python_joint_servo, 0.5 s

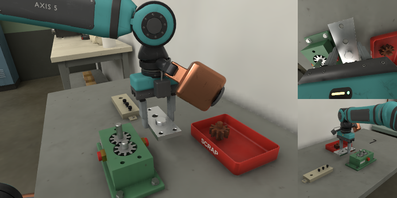R joints 31 -6 109 0 77 72, 518 -273 68, 0 0 -100, 98 -22 0, 58. Camera 279 -635 323, 47 78 -42, 84 -54 -7
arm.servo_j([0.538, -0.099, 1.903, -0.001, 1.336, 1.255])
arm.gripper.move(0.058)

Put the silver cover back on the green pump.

arm.servo_j([0.640, -0.189, 1.859, -0.001, 1.470, 1.119])
arm.gripper.move(0.048)
